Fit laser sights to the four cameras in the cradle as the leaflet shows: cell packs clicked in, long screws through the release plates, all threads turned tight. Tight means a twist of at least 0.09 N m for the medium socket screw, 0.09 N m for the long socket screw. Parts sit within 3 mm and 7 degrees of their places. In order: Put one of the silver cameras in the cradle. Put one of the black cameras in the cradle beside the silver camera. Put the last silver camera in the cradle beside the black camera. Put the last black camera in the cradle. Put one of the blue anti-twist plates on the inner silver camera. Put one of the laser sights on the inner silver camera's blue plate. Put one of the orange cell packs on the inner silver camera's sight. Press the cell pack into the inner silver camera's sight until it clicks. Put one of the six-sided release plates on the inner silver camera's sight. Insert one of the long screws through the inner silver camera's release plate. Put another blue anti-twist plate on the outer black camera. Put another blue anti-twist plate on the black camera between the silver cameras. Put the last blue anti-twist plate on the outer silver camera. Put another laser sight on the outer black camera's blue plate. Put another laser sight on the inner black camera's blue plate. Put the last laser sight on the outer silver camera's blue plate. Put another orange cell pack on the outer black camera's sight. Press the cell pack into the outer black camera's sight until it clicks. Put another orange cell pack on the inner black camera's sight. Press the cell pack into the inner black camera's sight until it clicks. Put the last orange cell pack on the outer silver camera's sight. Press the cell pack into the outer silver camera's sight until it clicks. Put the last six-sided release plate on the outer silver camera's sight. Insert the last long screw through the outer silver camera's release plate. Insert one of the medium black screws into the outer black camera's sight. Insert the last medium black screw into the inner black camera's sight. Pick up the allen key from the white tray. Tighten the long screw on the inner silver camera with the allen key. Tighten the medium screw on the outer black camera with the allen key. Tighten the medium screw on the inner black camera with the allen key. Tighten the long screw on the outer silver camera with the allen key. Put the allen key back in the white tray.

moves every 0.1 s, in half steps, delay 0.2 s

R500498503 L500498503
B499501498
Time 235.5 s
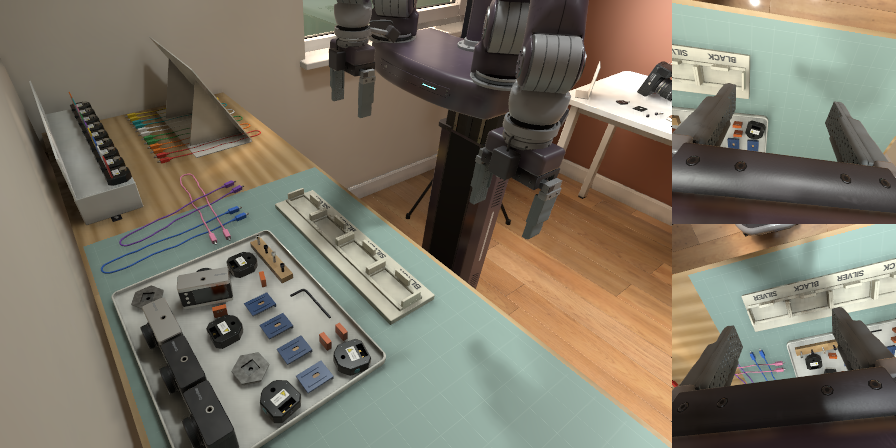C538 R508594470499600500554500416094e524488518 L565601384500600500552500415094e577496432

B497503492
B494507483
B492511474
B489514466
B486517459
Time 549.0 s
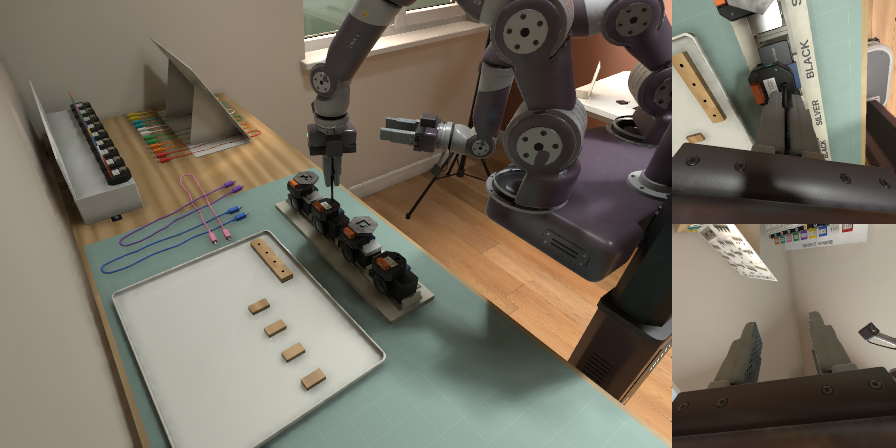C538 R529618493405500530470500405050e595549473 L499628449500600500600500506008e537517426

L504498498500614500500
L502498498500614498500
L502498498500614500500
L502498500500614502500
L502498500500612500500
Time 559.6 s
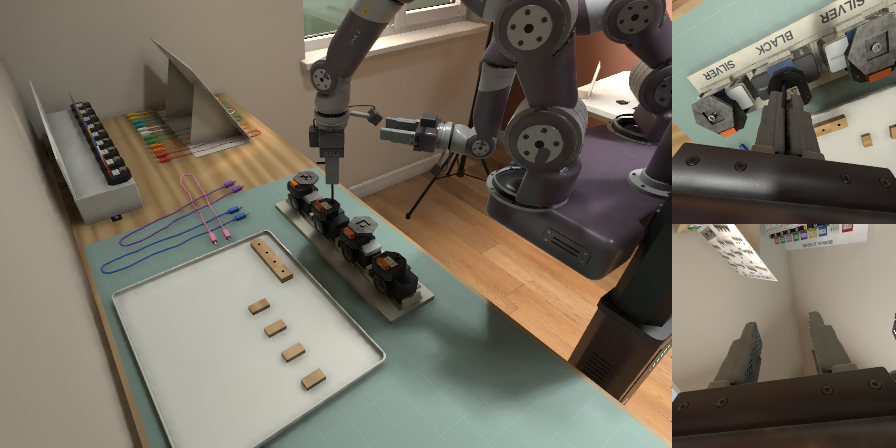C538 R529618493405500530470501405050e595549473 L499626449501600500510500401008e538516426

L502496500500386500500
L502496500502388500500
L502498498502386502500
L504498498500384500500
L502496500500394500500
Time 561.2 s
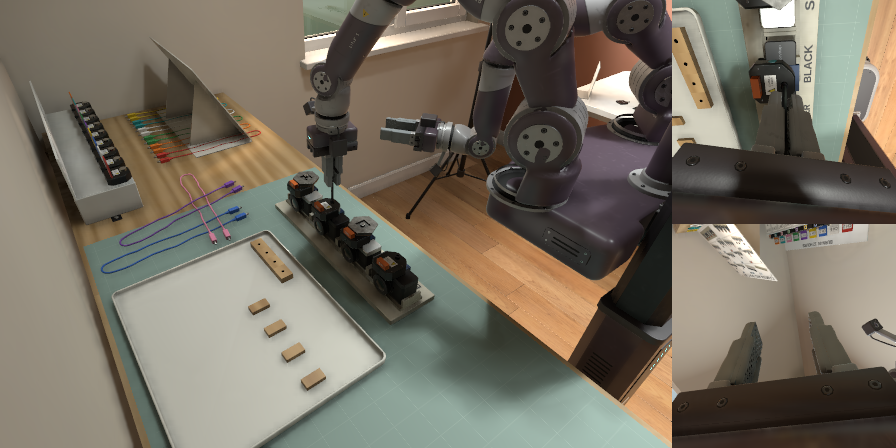C538 R529618493405500530470500405050e595549473 L499628449500600500594500535008e537517426

L504498500500526502500
L504496500500556502500
L502496500500582500500
L502496500500604500500
L502496498500612500500
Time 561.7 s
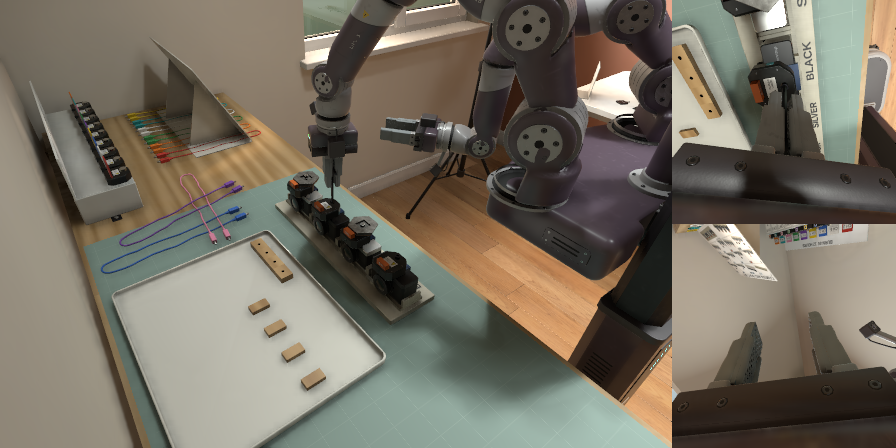C538 R529618493405500530470500405050e595549473 L499628449499600500599501515008e538517426

L504496498500612500500
L504496498500612500500
L502496500500614500500
L502496500500614500500
L502496500500614502500
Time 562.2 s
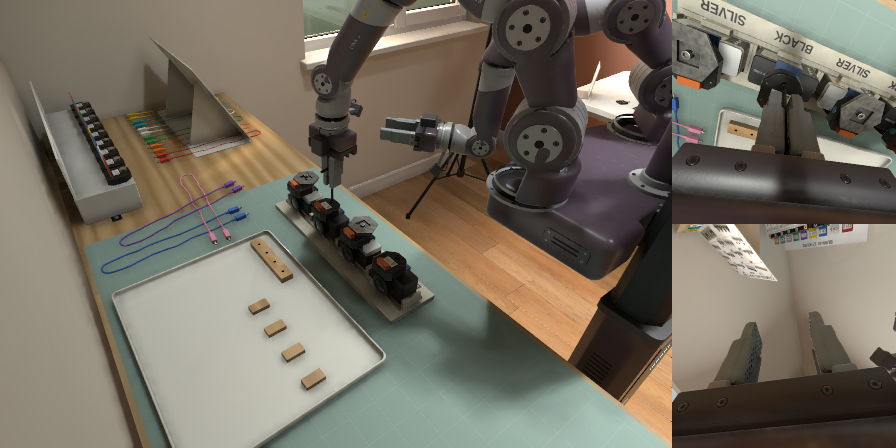C538 R529618493405500530470500405050e595549473 L499628449500600501563501422008e538517426

L504498498500614502500
L504498498500614500500
L502496498500614500500
L502496500500614502500
L502496500500614502500
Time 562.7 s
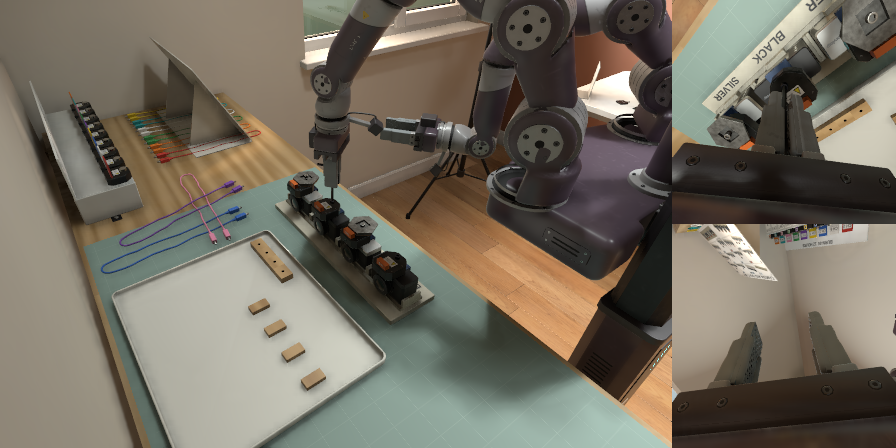C538 R529618493405500530470500405050e595549473 L499628449501600501459501409008e537518426

L502496500500612502500
L502496498500614502500
L502496498500612502500
L502496500500614500500
L504496500500614500500
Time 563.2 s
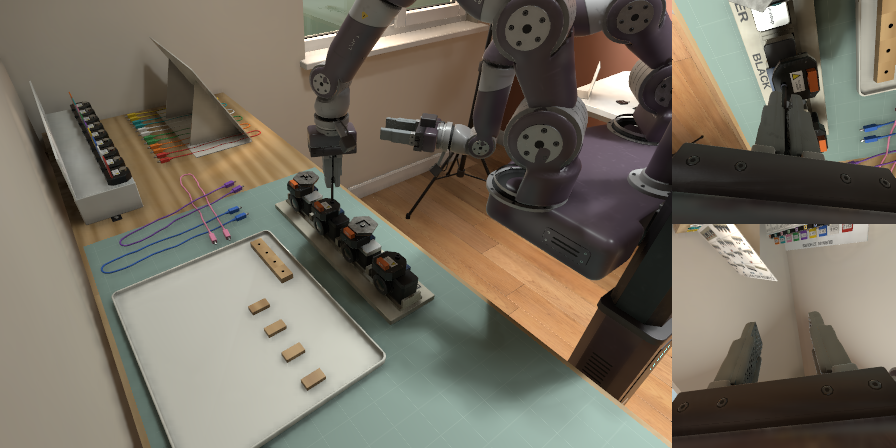C538 R529618493405500530470500405050e595549473 L499628449501600500400501494008e537518426

L504496500500612502500
L504496498500614502500
L502496498500614500500
L502496500500610500500
L502498500500592500500
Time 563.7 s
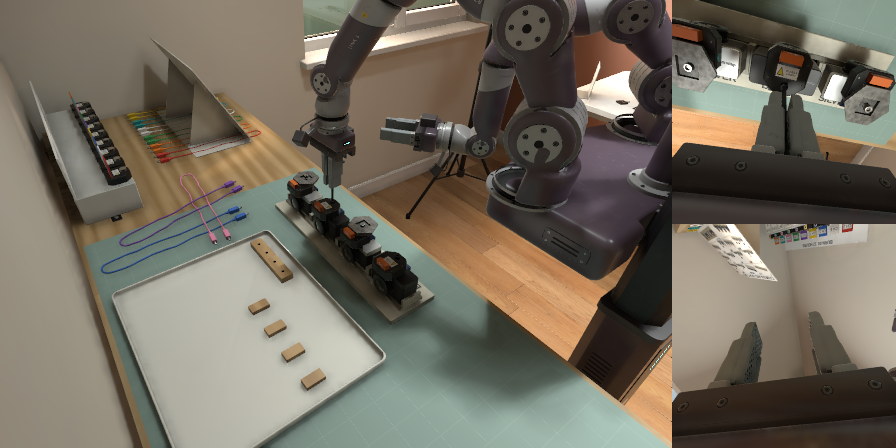C538 R529618493405500530470500405050e595549473 L499629449500600499448501586008e537518426

L504496498500568500500
L504490498500538500500
L502482500500502500500
L502486500500452500500
L504494498500408500500
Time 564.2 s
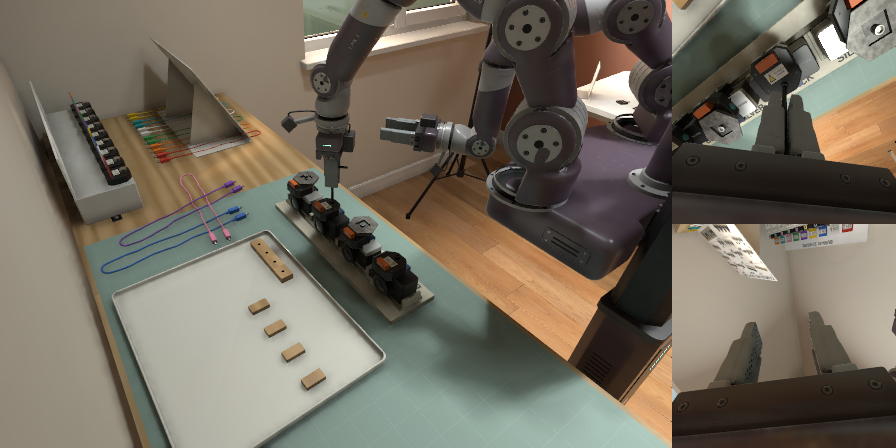C538 R529618493405500530470500405050e595549473 L499628449500600499521501598008e538517426

L504498498500388500500
L502498500500388500500
L502498500500386500500
L504498498500386500500
L504498498500388500500
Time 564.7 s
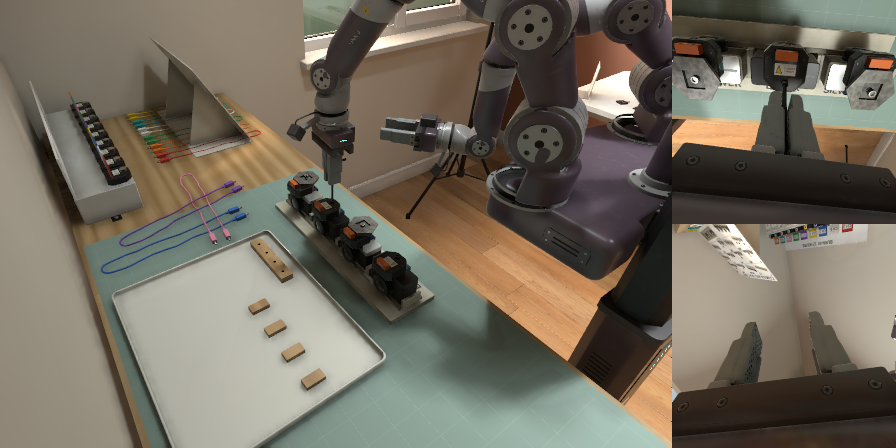C538 R529618493405500530470500405050e595549473 L499626449501600500444501583008e538517426

L502498500500386500500
L502498500500386500500
L502498500500384500500
L504496500500384500500
L504496498500386500500
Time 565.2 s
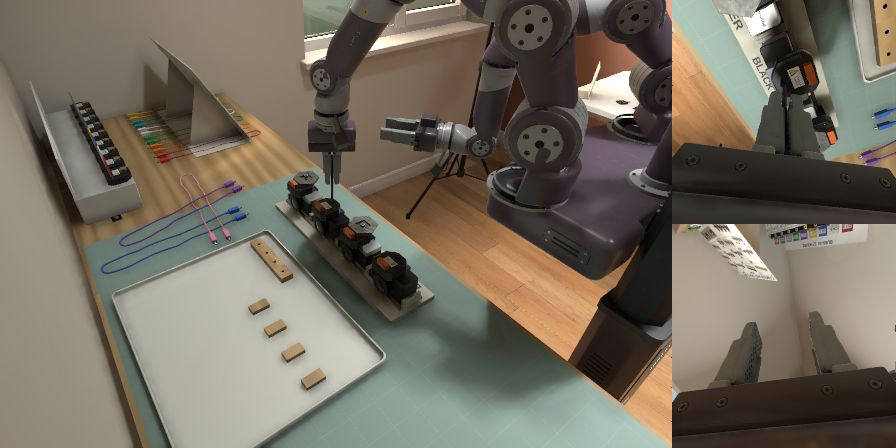C538 R529618493405500530470500405050e595549473 L499627449501600500401501488008e538517426

L502498498500386500500
L502498500502386500500
L502498500502384500500
L502498498500384500500
L504498498500386500500
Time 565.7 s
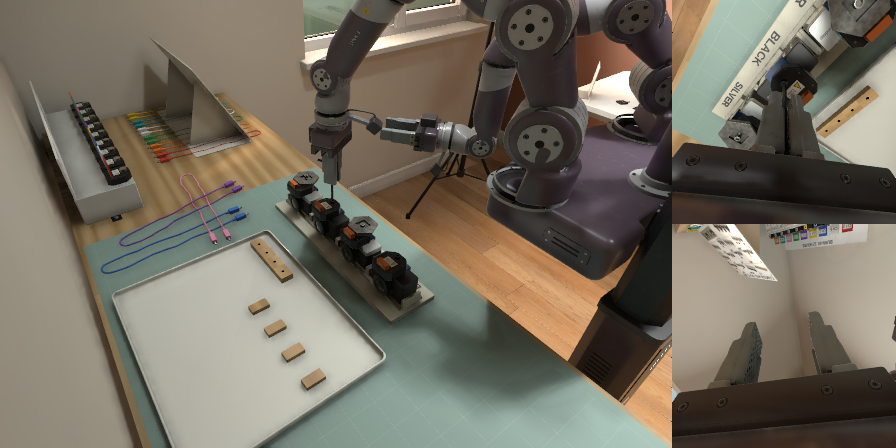C538 R529618493405500530470500405050e595549473 L499626449500600501466501406008e538517425

L504496500500386500500
L502496500500386500500
L502498500500386500500
L502498498500386500500
L502498498500386500500
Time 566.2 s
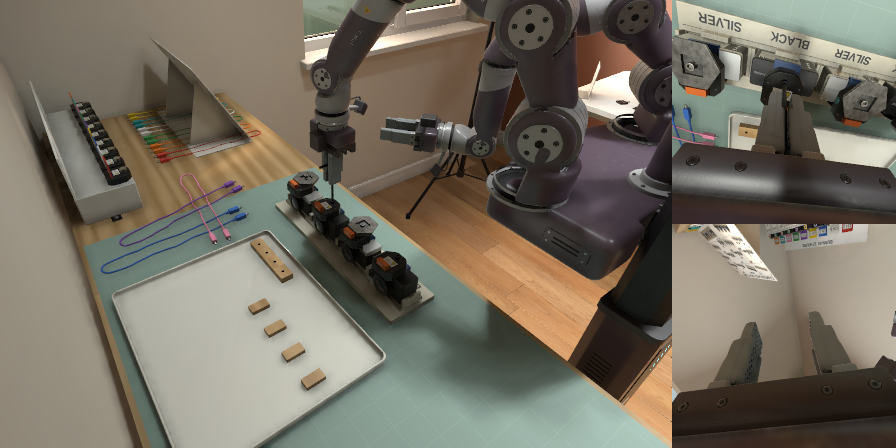C538 R529618493405500530470500405050e595549473 L499626449500600500569500427008e538517426

L504498500500384502500
L504498500500394502500
L502496498500434500500
L502496498500478500500
hold
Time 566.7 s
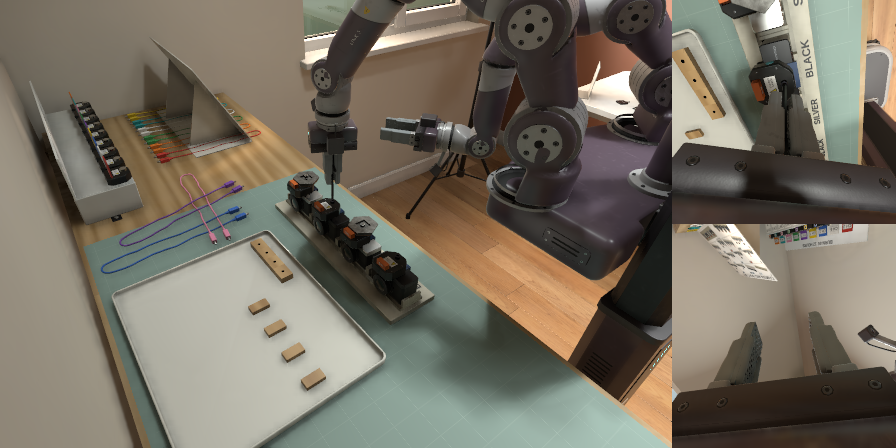C538 R529618493405500530470500405050e595549473 L499627449500600499596501526008e538517426

hold
L502502500
L502506498502500500500
L502510498
L504510500
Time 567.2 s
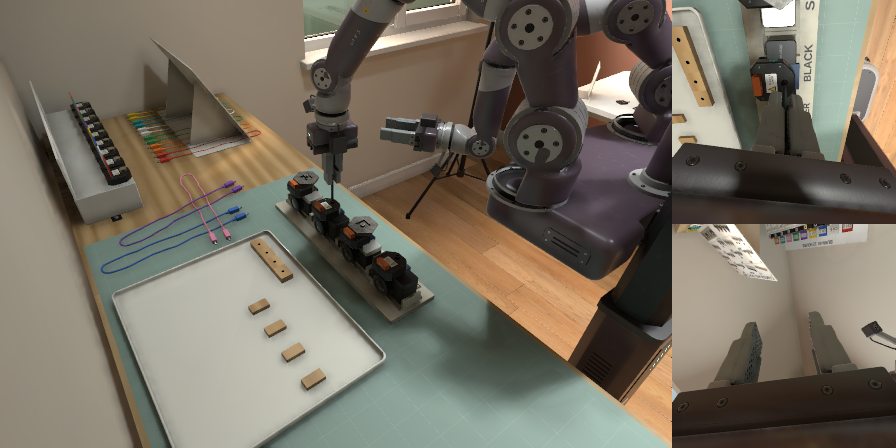C538 R529618493405500530470500405050e595549473 L499627449500600499593500536008e538517426

hold
hold
L502500498
hold
L502500498500506500500
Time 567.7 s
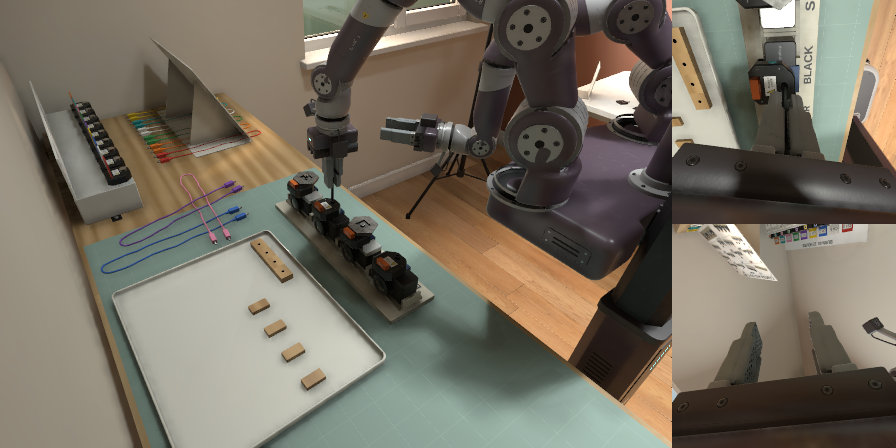C538 R529618493405500530470500405050e595549473 L499629449500600500593500536008e537518426

L502498500500528500500
L502498500500554500500
L504498500500582500500
L504498500500602500500
L504498500500612500500
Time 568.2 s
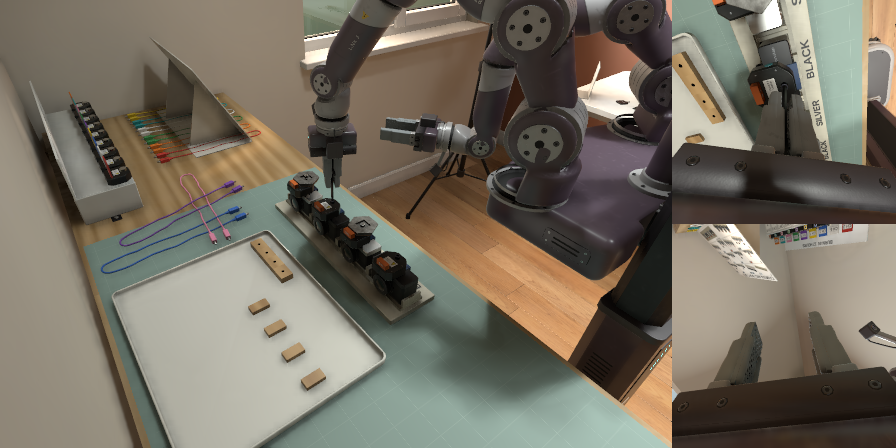C538 R529618493405500530470501405050e595549473 L499629449500600500600500506008e537518426

L502498500502614500500
L502498498502612500500
L502498498500614500500
L502498498500614502500
L502498500500614502500
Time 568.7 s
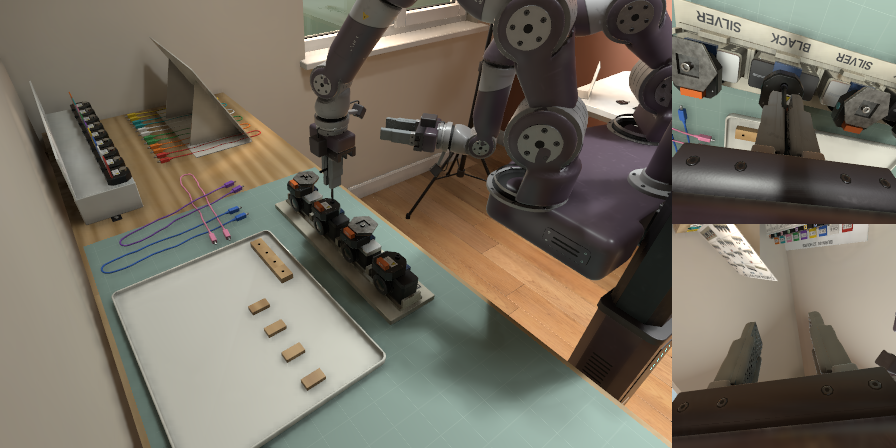C538 R529618493405500530470500405050e595549473 L499629449501600501554500416008e537518426

L504498498498612500500
L504498498498614500500
L502498500500614500500
L502498500500614500500
L502498500500614500500
